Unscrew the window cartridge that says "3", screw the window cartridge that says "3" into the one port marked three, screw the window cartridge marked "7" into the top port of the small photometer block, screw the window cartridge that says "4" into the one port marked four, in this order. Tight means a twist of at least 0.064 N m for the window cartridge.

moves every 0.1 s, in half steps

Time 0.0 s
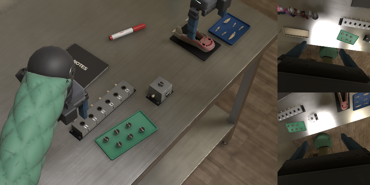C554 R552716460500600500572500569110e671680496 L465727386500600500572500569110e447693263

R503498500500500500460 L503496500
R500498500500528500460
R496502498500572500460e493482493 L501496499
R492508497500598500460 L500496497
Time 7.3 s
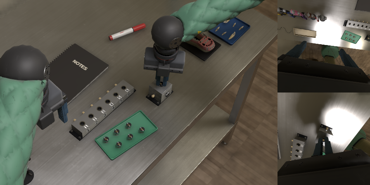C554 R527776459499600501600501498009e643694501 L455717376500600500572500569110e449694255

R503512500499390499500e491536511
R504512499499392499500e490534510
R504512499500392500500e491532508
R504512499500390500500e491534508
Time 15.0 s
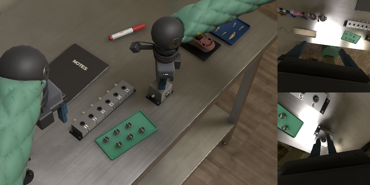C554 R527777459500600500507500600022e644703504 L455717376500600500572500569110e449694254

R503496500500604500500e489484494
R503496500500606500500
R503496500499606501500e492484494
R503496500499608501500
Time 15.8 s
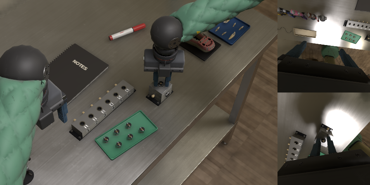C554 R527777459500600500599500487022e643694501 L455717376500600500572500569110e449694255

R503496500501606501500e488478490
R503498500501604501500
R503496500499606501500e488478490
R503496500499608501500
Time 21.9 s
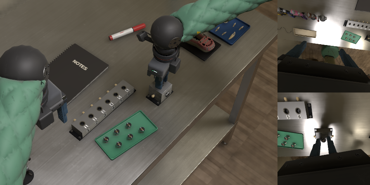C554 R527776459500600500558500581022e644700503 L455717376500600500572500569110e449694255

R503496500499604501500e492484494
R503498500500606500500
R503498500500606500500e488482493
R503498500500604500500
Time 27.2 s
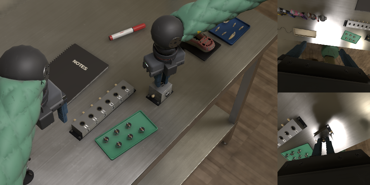C554 R527776459500600501588500548014e644698502 L455716376500600500572500569110e449694255

R504498502499392499500e490528507
R504498502500392500500
R504498502500394500500e491524505
R504498502501400499510
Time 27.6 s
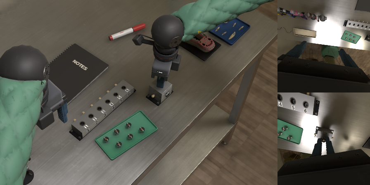C554 R527776459500600500517500599014e644702503 L455716376500600500572500569110e449694255

R506498500501436499508
R503498500500480500500
R503498500
R503498500500508500500
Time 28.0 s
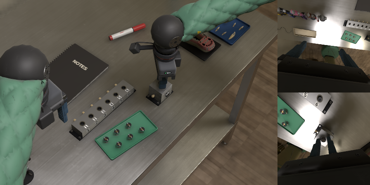C554 R527776459500600500488500599022e644704504 L455716376500600500573500569110e449694255

R503498500500546500500
R501498499500584500500e490488495
R501496499500600500500
R503496500500604500500e493484496
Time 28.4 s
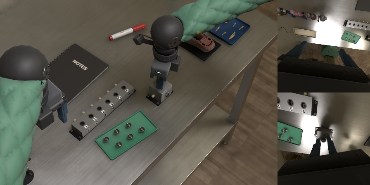C554 R527776459500600500531500595022e644701503 L455717376500600500572500569110e449694255

R503498500500604500500
R503496500501606501500e492482494
R503496500500604503500
R503498500499604501500e490484493
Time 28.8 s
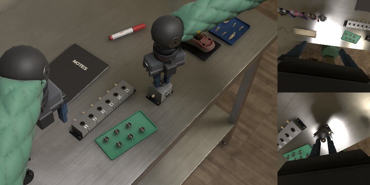C554 R527776459500600500594500534022e644697502 L455716376500600500573500569110e449694255

R503498500500606500500
R501496499500606500500e486480491
R501496499500604500500
R503498500500604500500e488482493
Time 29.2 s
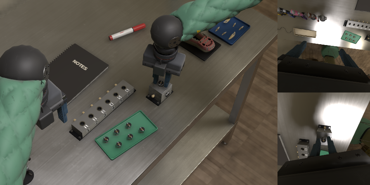C554 R527776459500600500589500455022e643691500 L455716376500600500572500569110e449694255

R503498500499604501500
R503496500500604500500e489480491
R503498500500606500500e485474487
R503496500501606501500
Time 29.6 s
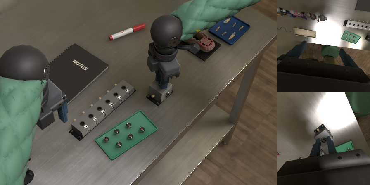C554 R527776459500600500539500408022e642685497 L455717376500600500572500569110e449694255

R504496499501604501500e485476487
R503496500500604500500
R503498500500604500500e482474484
R503498500500604500500
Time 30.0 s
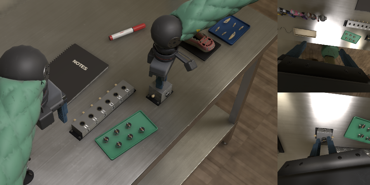C554 R527776459500600500451500413022e641678494 L455717376500600500572500569110e449694255

R501496499500604500500e482470481
R503496500500604500500
R503498500500606500500e479466478
R503498500500602500500
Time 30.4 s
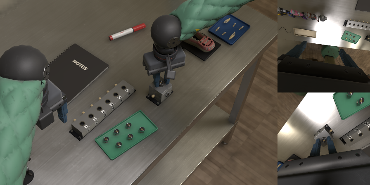C554 R527776459500600500403500475022e639670489 L455716376500600500572500569110e449694255

R503496500501604501500
R503498500500606500500e474462469
R503496500500604500500
R503496500500598500478
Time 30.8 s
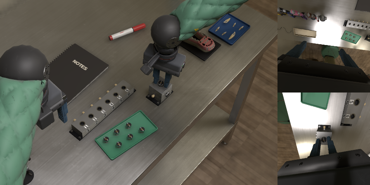C554 R527776459500600500415500552022e636660482 L455717376500600500572500569110e449694255

R503496500500560500500
R503498500500522500500
hold
hold
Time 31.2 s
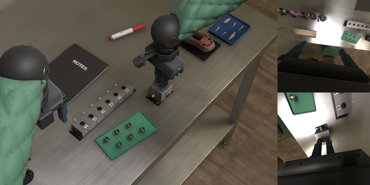C554 R527776459500600500432500574015e635656479 L455716376500600500572500569110e449694255

R504498499500498500500
hold
hold
R504498499500454500500
R504498499500410500500
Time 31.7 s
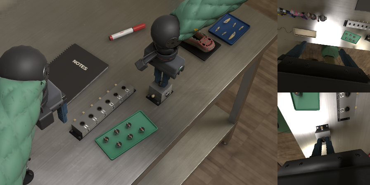C554 R527776459500600501417500556015e636658481 L455717376500600500572500569110e449694255

R504498499500394500500e504556540
R504498499500392500500
R504496499500394500500
R504496499499394499500e500552533
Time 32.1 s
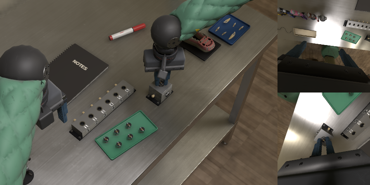C554 R527776459500600501401500490015e639668488 L455717376500600500572500569110e449694255

R504496499499390499500
R504496499499390499500e498548527
R504496499500392500500
R504496499500394500500e498544521
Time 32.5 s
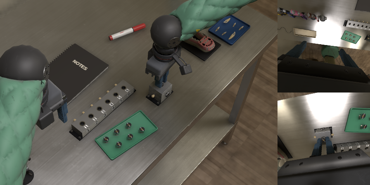C554 R526776459500600501448501415015e641677493 L455716376500600500572500569110e449694255

R506496500499394499500
R506496500499392499500e495542518
R506496500500394500500
R506496500500392500500e495538515
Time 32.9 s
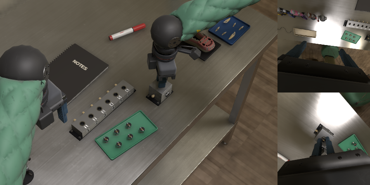C554 R526776459499600501526501403015e642684497 L455716376500600500572500569110e449694255

R506496500499392499500
R506496500499394499500e493534512
R506496500500392500500
R506496500501394499500
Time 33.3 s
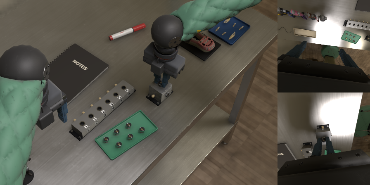C554 R527775459499600500587501451015e643690500 L455716376500600500572500569110e449694255

R506494500501392499500e494532511
R504494502500392500500
R504494502500394500500e491528508
R504494502500394500500
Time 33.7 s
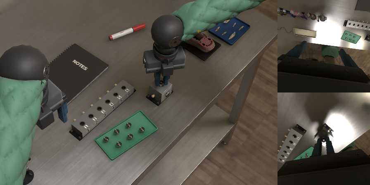C554 R527775459499600500598501521015e644696502 L455716376500600500572500569110e449694255

R504494502501396499500e493524507
R504494502501394499500
R503496500500392500500e493528507
R501496501500394500500
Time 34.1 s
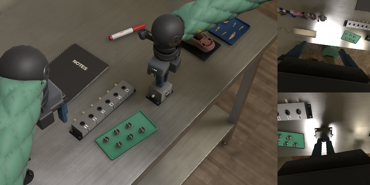C554 R527775459500600500544500590015e644701503 L455716376500600500572500569110e449694255

R503494500500396500500e491524505
R503496500500402500500
R503496500500442500500
R503496500500480500500
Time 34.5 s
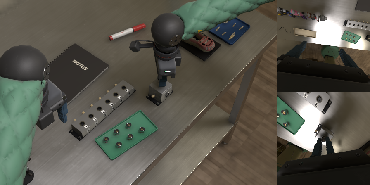C554 R527774459500600500489500599015e644704504 L455717376500600500572500569110e449694255

hold
hold
R496490496
R486482491
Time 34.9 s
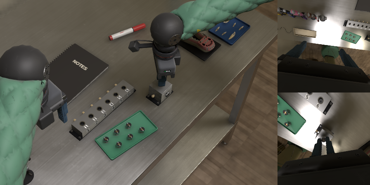C554 R526773458500600500488500599015e644704504 L455716376500600500572500569110e449694254

R465478483500502500500e451488488
R441478475500504500500e430486484
R416482463501504501500e403490476
R402488457501504501500e389498469
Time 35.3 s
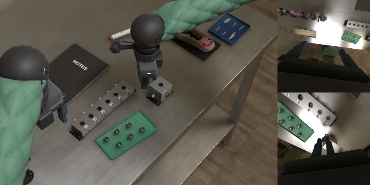C554 R511770452500600500491500600015e630701500 L455717376500600500572500569110e449694254

R397494454500504500500e384502464
R401500456499504501500e391508462
R414506460500506503500e402512463
R428508466
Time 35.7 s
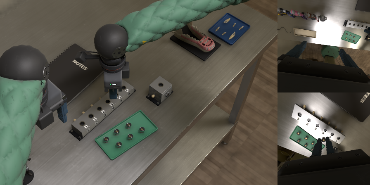C554 R491770444501600500494500600015e607700493 L455717376500600500573500569110e449694255

R447510476501504501500
R461514482501504501500
R476514489500504503500
R490512495
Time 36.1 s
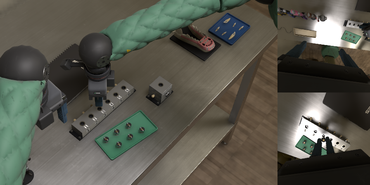C554 R481774440500600500497500600015e598702489 L455717376500600500572500569110e449694255

hold
R501500499500500500500
R501496499
hold
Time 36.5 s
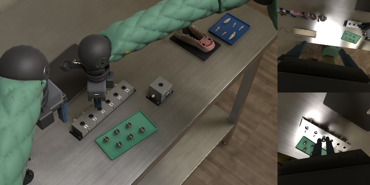C554 R481775440500600500497500600015e597703488 L455716376500600500572500569110e449694255

hold
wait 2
R506504500
R507512502
R507516502
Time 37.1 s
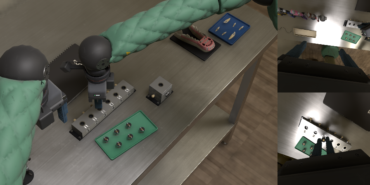C554 R481777440500600500497500600015e597704489 L455716376500600500572500569110e449694255

R506516500
R506514500
R504510499
R503506500
